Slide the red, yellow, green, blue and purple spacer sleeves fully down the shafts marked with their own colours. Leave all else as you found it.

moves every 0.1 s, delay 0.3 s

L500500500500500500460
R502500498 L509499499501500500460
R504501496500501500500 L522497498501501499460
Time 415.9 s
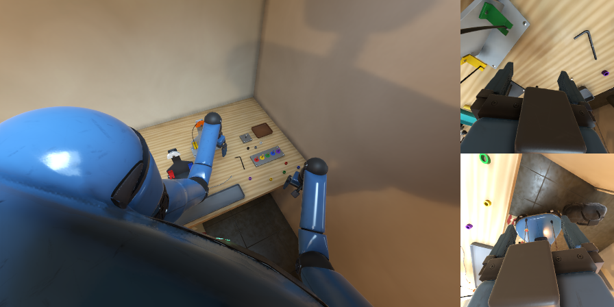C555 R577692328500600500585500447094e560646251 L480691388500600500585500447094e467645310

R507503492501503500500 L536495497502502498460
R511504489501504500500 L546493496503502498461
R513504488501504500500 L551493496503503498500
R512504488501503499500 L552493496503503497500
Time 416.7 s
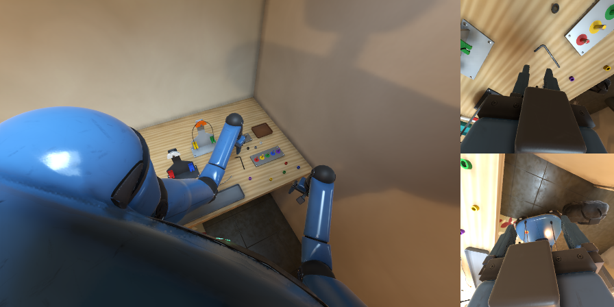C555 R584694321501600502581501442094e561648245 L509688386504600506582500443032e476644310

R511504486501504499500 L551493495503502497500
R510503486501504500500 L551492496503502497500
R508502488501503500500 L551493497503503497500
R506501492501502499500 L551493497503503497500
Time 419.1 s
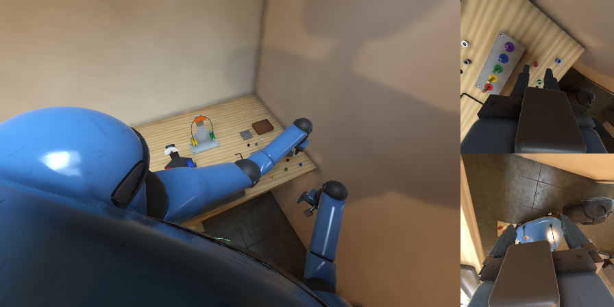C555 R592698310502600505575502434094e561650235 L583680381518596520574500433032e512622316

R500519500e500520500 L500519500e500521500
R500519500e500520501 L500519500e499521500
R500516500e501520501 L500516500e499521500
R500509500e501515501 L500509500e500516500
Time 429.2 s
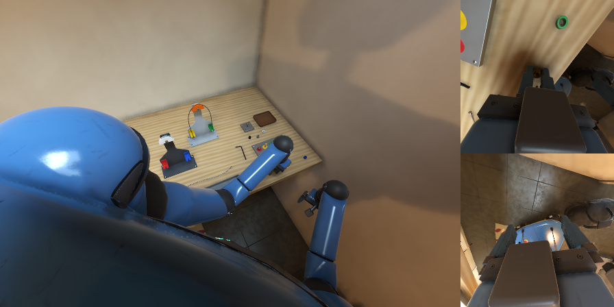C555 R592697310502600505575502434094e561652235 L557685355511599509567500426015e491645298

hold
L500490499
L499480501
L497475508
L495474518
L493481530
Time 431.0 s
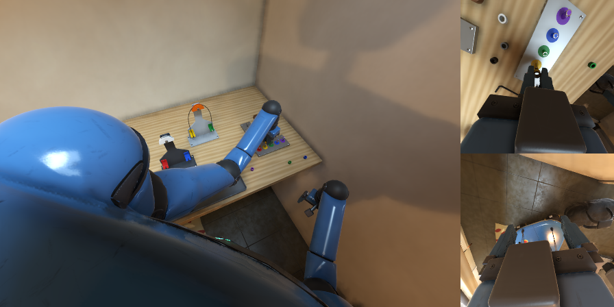C555 R592697310502600505575502434094e561652235 L547672390511599509567500426015e496631320

hold
L500502500
L500504500
L501505500
L501505500
L500505500
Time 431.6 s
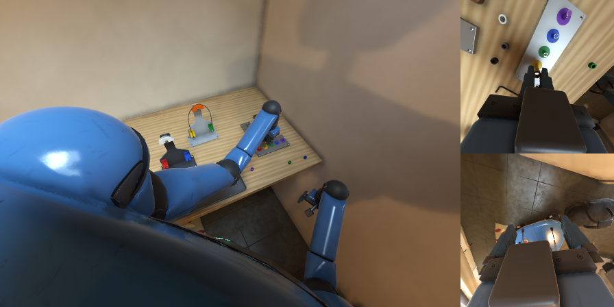C555 R592697310502600505575502434094e561652235 L547672390511599509567500426015e496631321

L499505500
L500505500
L500505499
L500505499
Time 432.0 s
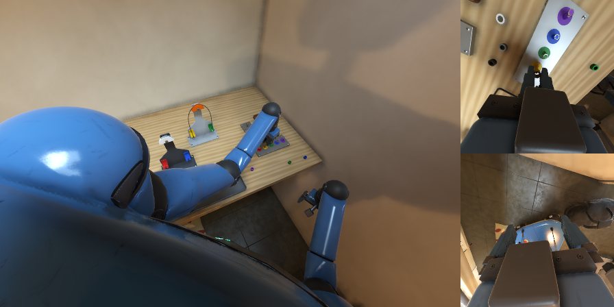C555 R592697310502600505575502434094e561652235 L548675390511599509567500426015e496631320

L500505499
L500506499
L500506499
L500505499
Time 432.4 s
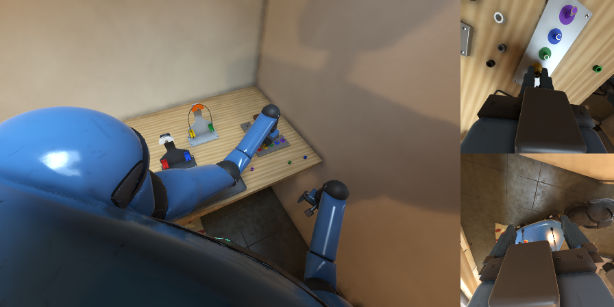C555 R592697310502600505575502434094e561652235 L548677390511599510567500426015e496632320

L500505499
L500505499
L500505500
L500505500
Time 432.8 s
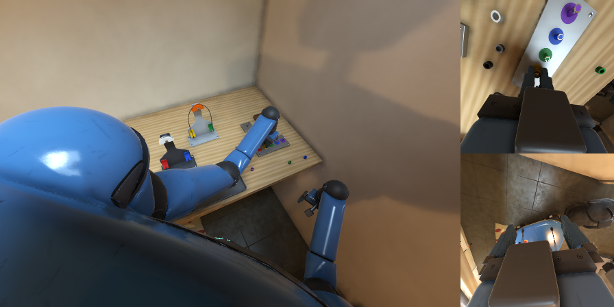C555 R592697310502600505575502434094e561652235 L548680390511599509567500426015e495632320

L500503500
L500501499
hold
hold
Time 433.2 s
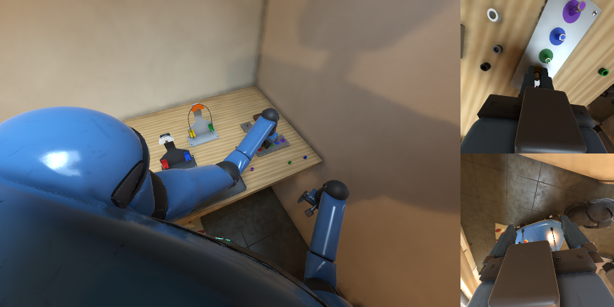C555 R592697310502600505575502434094e561652235 L548682390511599509567500426015e495632320

L500501499500500500510
hold
hold
hold
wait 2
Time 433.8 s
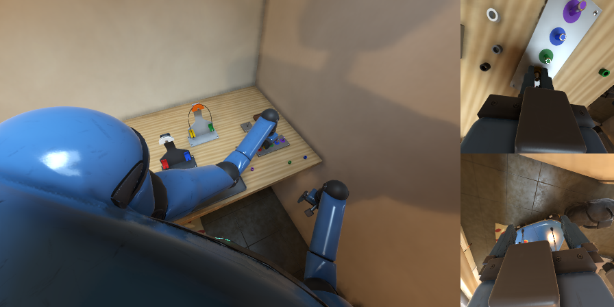C555 R592697310502600505575502434094e561652235 L548682390511599510567500426015e495632319

L500497500
L500492500
L500485500
L500479501
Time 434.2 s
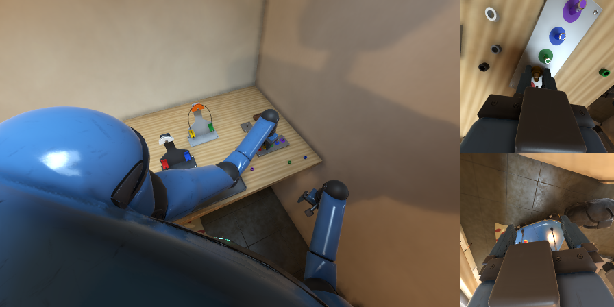C555 R592697310502600505575502434094e561652235 L548683390511599509567500426025e495633319

L504478497500500500507
L514483488
L524489480
L531496475
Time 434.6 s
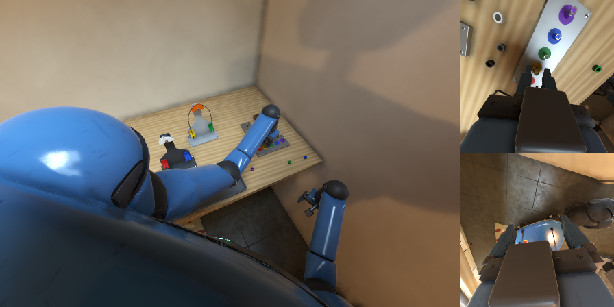C555 R592697310502600505575502434094e561652235 L548677390511599510567500426025e496632320

L534501472
L535504471
L534505472
L530507474
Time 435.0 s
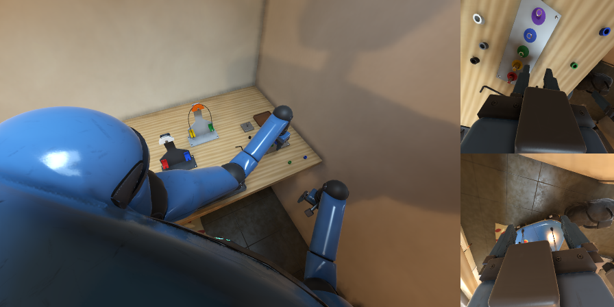C555 R592697310502600505575502434094e561652235 L559672380511599510567500426032e500631317

L524509479
L516511486
L509511493
L503506498
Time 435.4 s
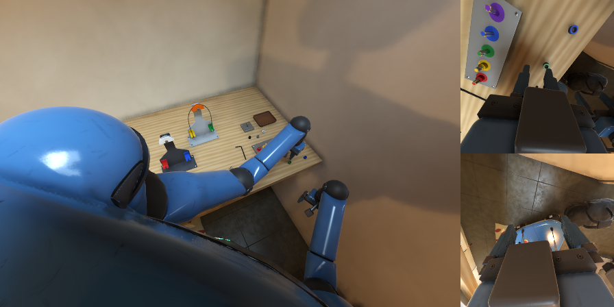C555 R592697310502600505575502434094e561652235 L573675369510599510567500426032e507630312

L500501500500500500500
hold
hold
L500506500
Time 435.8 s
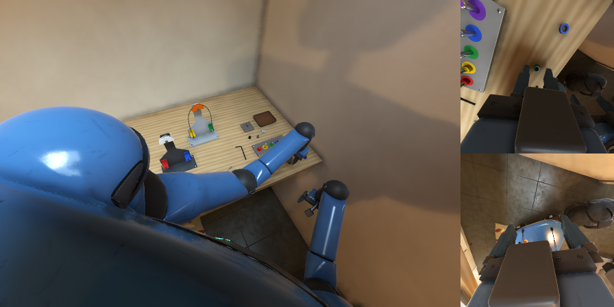C555 R592697310502600505575502434094e561652235 L577679366511599510567500426032e509630310

L500512500
L500513500
L500511500
L500508499
L500505499
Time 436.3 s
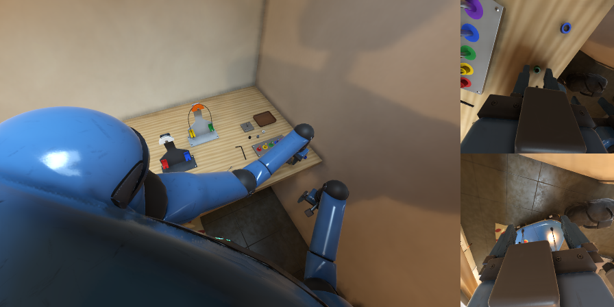C555 R592697310502600505575502434094e561652235 L577681366510599509567500426032e509630310

hold
hold
L500499500500500500468
hold
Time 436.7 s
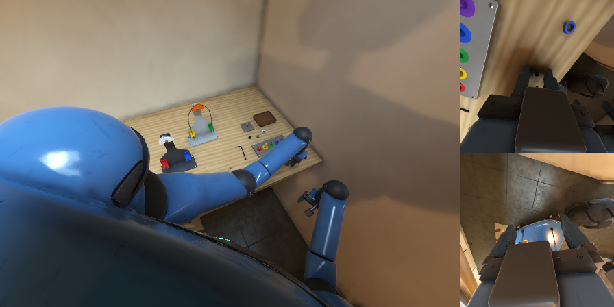C555 R592697310502600505575502434094e561652235 L577685366510599510567500426032e509630310

hold
L500500500
hold
hold
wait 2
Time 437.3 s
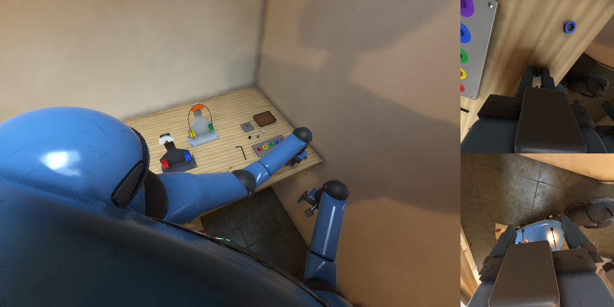C555 R592697310502600505575502434094e561652235 L577685366510599509567500426015e509630310

L500490500
L498480502
L492473510
L485471520
L476479532
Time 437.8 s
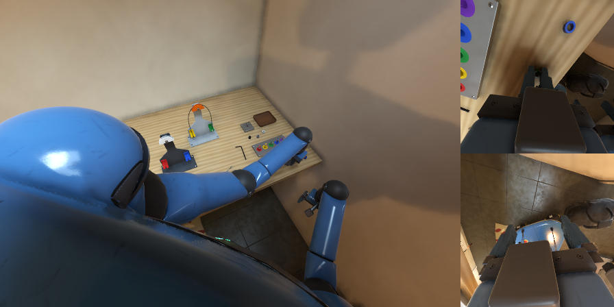C555 R592697310502600505575502434094e561652235 L577684366510599510567500426015e509630310

L470489540
L469495541
L472496539
L477499530
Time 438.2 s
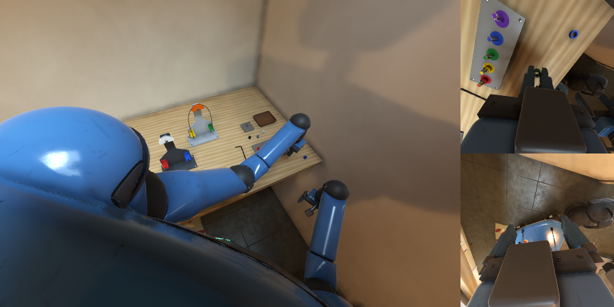C555 R592697311502600505575502434094e561652235 L570673375510599510567500426015e507628315

L484501520
L492502510
hold
L500500500
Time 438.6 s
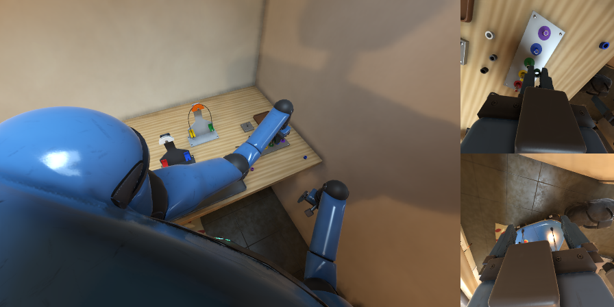C555 R592697310502600505575502434094e561652235 L559671390510599509567500426015e503625324

hold
hold
L500502500
L500504500
L500505500
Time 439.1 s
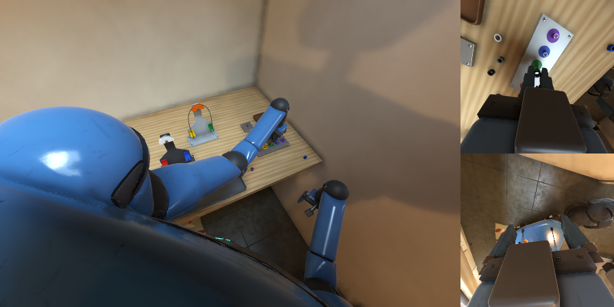C555 R592697310502600505575502434094e561652235 L556672394510599510567500426015e502624325

L500505500
L500505500
L500505499
L500506499
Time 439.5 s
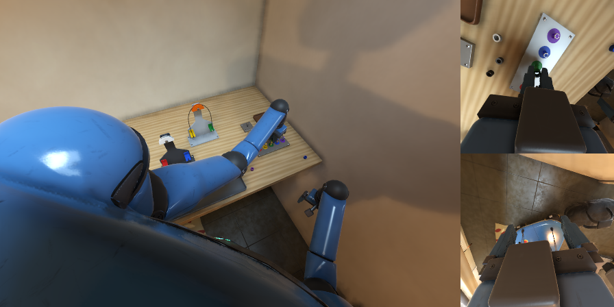C555 R592697310502600505575502434094e561652235 L556674394510599509567500426015e502624325

L500506500
L500505500
L500505500
L500505500
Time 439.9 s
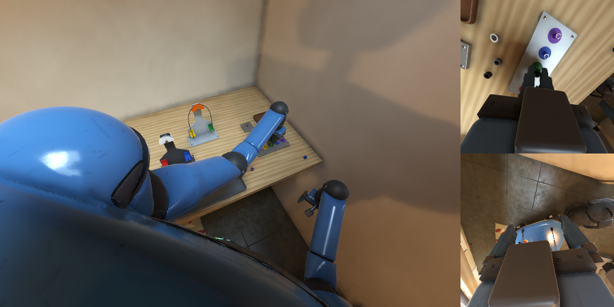C555 R592697310502600505575502434094e561652235 L556676394510599509567500426015e502625325

L500505500
L500505500
L500505500
L500505500
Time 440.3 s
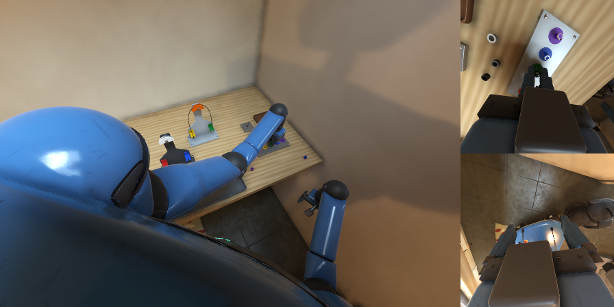C555 R592697310502600505575502434094e561652235 L556679394510599509567500426015e502625325

L500505500
L500505500
L500504500
hold
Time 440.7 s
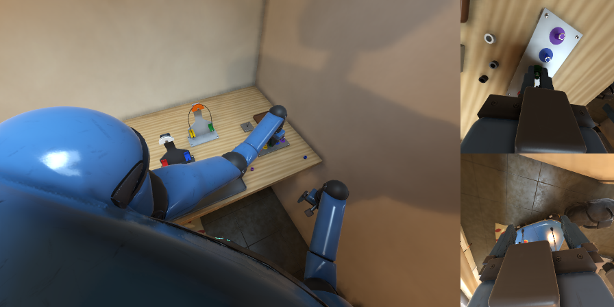C555 R592697310502600505575502434094e561652235 L556681394510599509567500426015e502625325

hold
L500501500500500500510
hold
hold
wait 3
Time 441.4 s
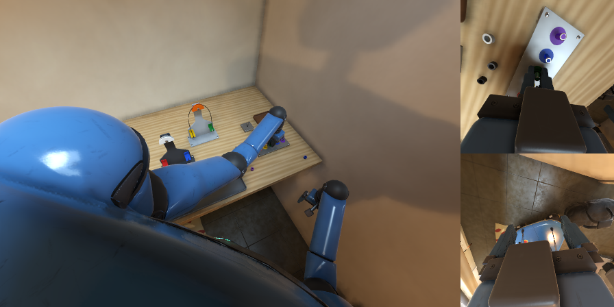C555 R592697311502600505575502434094e561652235 L556682394510599510567500426015e502625325

L500497499
L499492499
L499486500
L500480500
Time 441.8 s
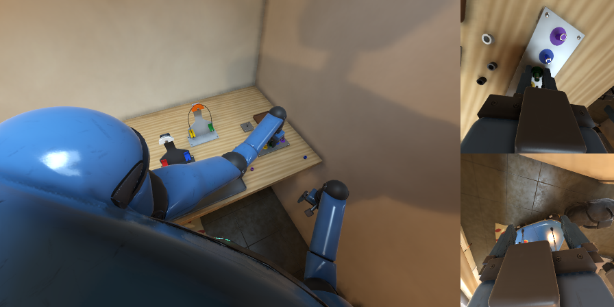C555 R592697310502600505575502434094e561652235 L556683394510599509567500426025e502625324

L506478497500500499507
L521481491502501497500
L536487484504503495500
L545495479505503494500
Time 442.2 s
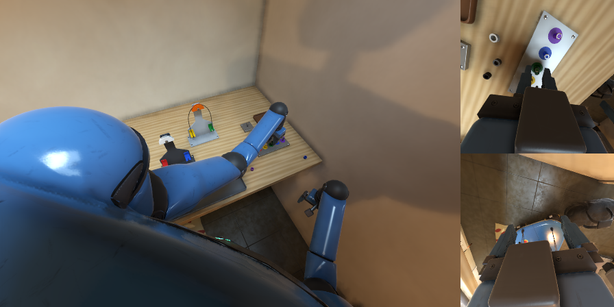C555 R592697310502600505575502434094e561652235 L556676393511599510567500426025e502625324

L549501478505503494500
L550503478505503494500
L549503478505503494500
L547505479505503494500
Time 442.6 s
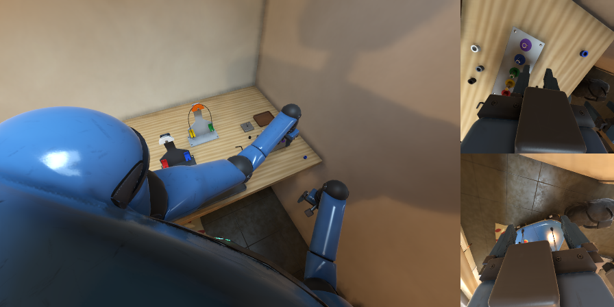C555 R592697310502600505575502434094e561652235 L573672386518597515564500424032e506625321

L539508482504503494500
L527512488503502495500
L515512494502502497500
L505507497501501498500
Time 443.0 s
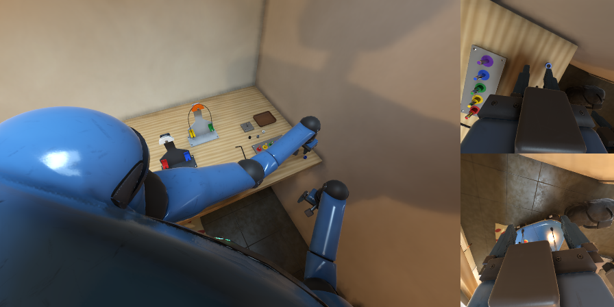C555 R592697310502600505575502434094e561652235 L594674377527594521561500421032e515622315

hold
hold
hold
L501505501
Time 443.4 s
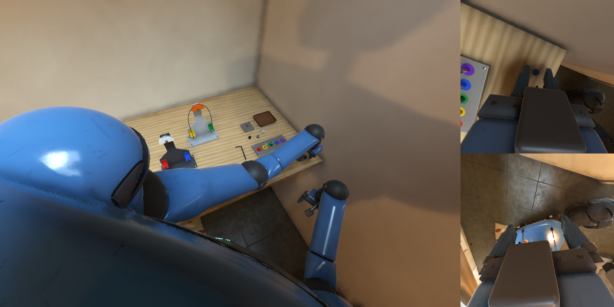C555 R592697310502600505575502434094e561652235 L600678374531592523559500419032e517621313

L501511501
L500513501
L499512500
L499508500
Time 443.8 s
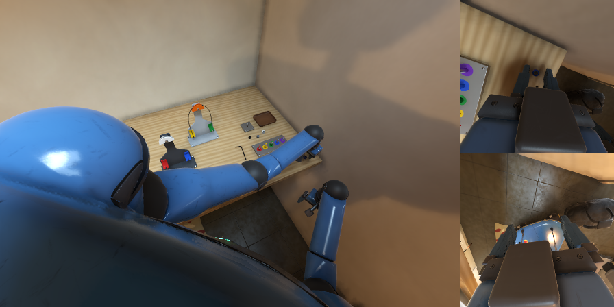C555 R592697310502600505575502434094e561652235 L600680375532592523559500419032e517621313

L500505499
hold
L500500500
L500499500500500500468
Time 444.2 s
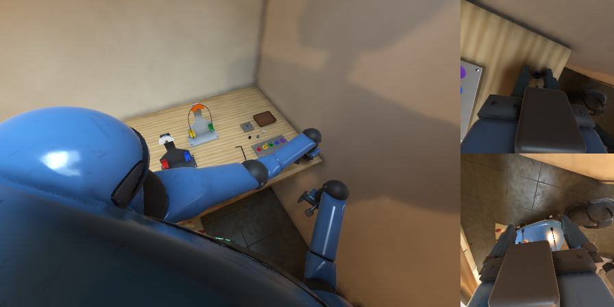C555 R592697310502600505575502434094e561652235 L600684375532592523559500419032e518620314

hold
hold
hold
hold
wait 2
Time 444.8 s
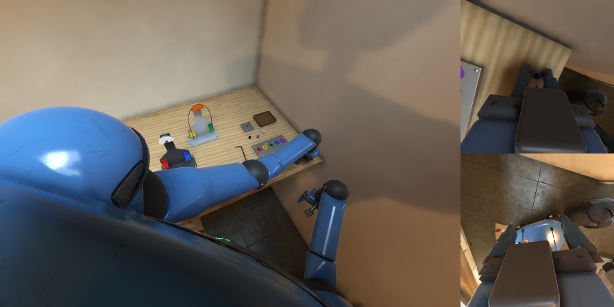C555 R592697310502600505575502434094e561652235 L600685374532592523559500419026e518620314

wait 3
L500490500
L498480501
L490475506
L481474512
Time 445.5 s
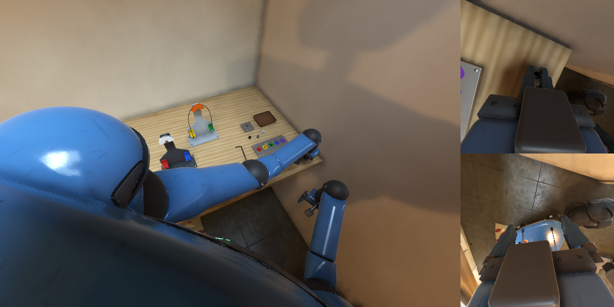C555 R592697310502600505575502434094e561652235 L600684374532592523559500419015e518620314

L471480520
L463490526
L459495529
L459496528
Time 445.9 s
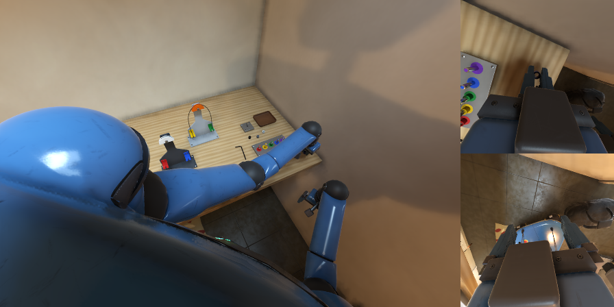C555 R592697311502600505575502434094e561652235 L597676376532592523559500419015e514623314

L462497526
L465498524
L473500519
L482502512
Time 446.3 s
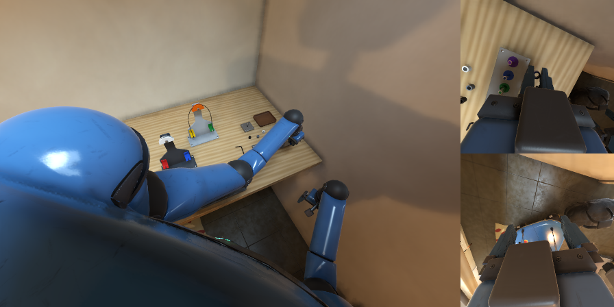C555 R592697310502600505575502434094e561652235 L579671389532592523559499419015e505627318

L491502506
hold
hold
hold
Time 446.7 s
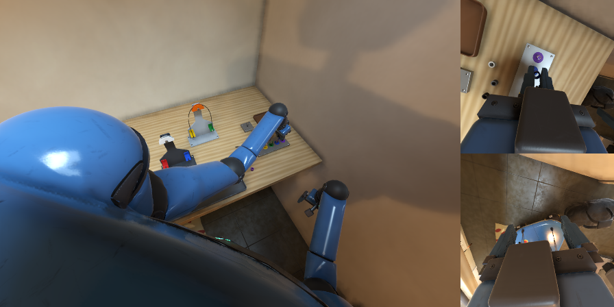C555 R592697310502600505575502434094e561652235 L566671397532592522559499419015e500629321

hold
L500500500
L500502500
L500504500
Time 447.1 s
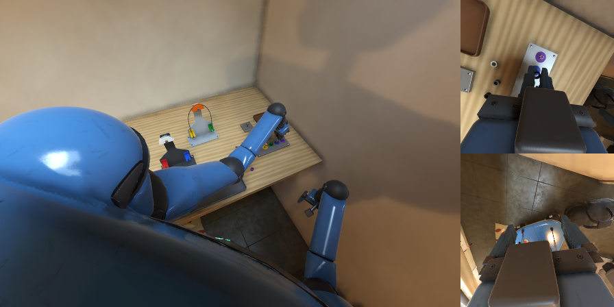C555 R592697310502600505575502434094e561652235 L566671398532592523559500419015e499629322

L500506500
L500506500
L500505500
L500505500
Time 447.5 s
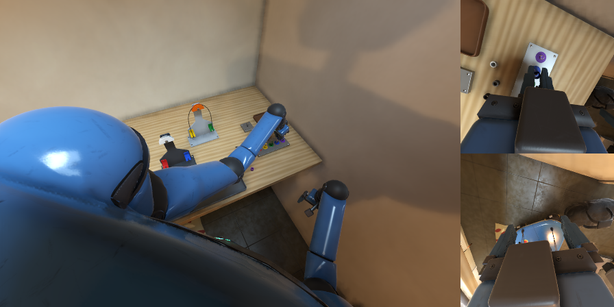C555 R592697310502600505575502434094e561652235 L566672398532592523559500419015e499629322

L500505500
L500505500
L500505500
L500505500
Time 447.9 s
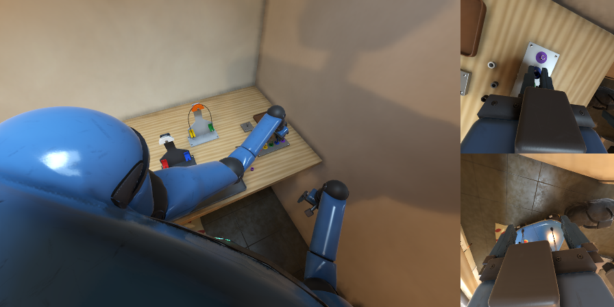C555 R592697310502600505575502434094e561652235 L566675398532592523559500419015e499629322

L500505500
L500506499
L500506499
L500505500
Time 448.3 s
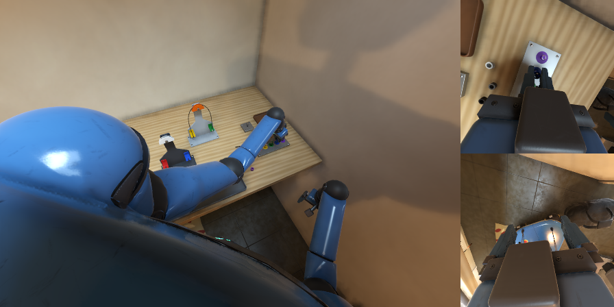C555 R592697310502600505575502434094e561652235 L566677398532592523559500419015e499629321

L500505500
L500505500
L500504500
L500503500
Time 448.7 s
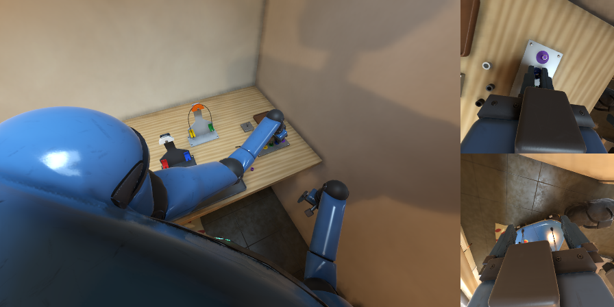C555 R592697310502600505575502434094e561652235 L566680398532592523559500419015e499629321

L500502500
hold
hold
L500501500500500500510
hold
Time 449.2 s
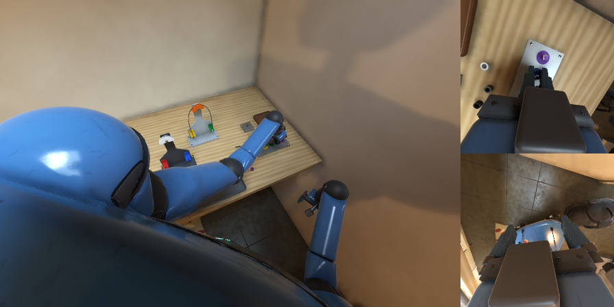C555 R592697311502600505575502434094e561652235 L566682398532592523559500419015e499629321

hold
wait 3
L500497500
L500491499
L500485499
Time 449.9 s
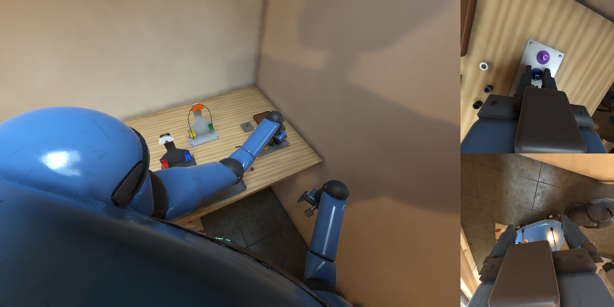C555 R592697310502600505575502434094e561652235 L566682398532592523559500419025e499629321

L499480500
L495478495500500500507
L484482483
L474490471
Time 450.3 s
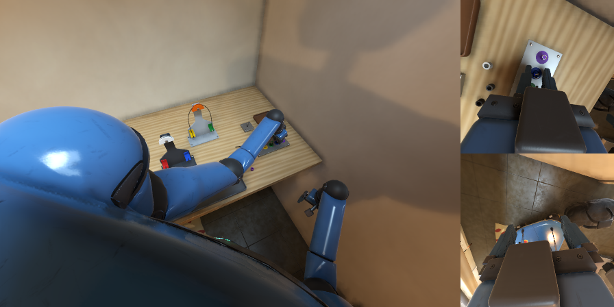C555 R592697310502600505575502434094e561652235 L566678398532592523559500419025e499629321

L468497465
L466501462
L465503461
L465504461
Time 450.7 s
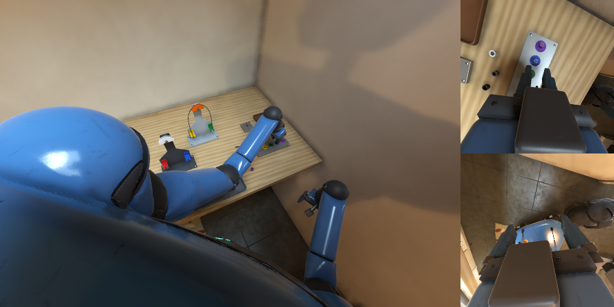C555 R592697310502600505575502434094e561652235 L561671393532592523559500419025e494636315

L465504461
L466505462
L468507464
L473510470
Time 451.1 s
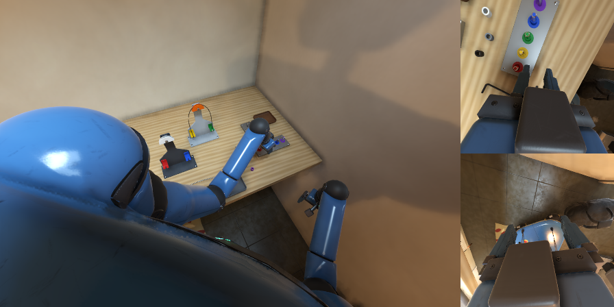C555 R592697310502600505575502434094e561652235 L544671374532592523559500419032e482647300

L483514480
L491514490
L496508496
hold
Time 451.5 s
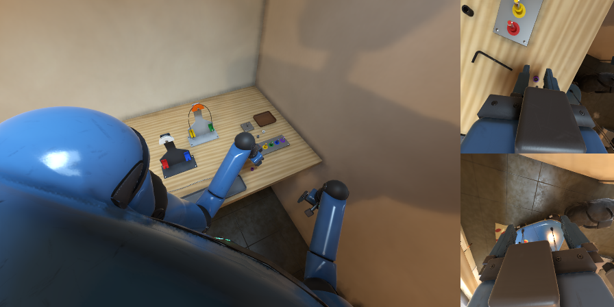C555 R592697311502600505575502434094e561652235 L531674359532592523559500419032e470653285

hold
L501506500
L501512500
L500513500
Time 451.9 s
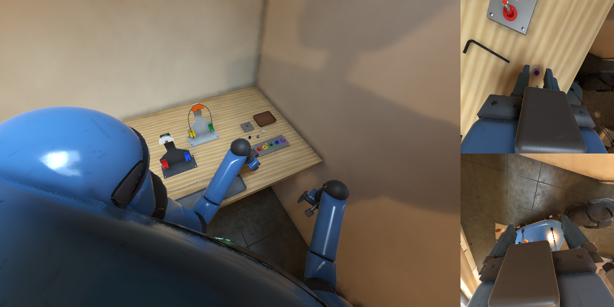C555 R592697310502600505575502434094e561652235 L528678356532592523559500419032e468653281

L500511500
L500508500
L500505500
hold
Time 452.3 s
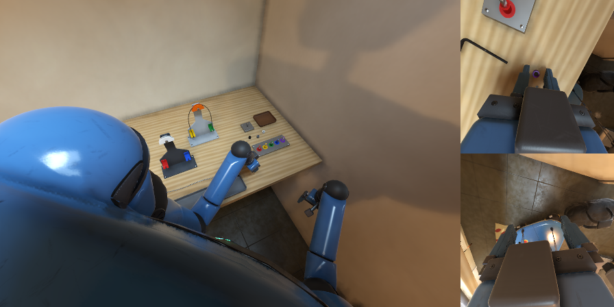C555 R592697310502600505575502434094e561652235 L528682356532592523559500419032e467654280

hold
L500500500500500500468
hold
hold
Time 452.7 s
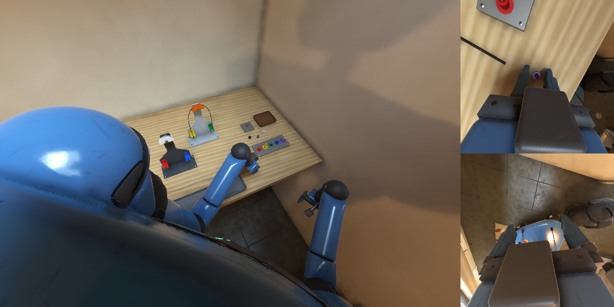C555 R592697310502600505575502434094e561652235 L528685356532592523559500419032e467654280

hold
hold
hold
hold
hold
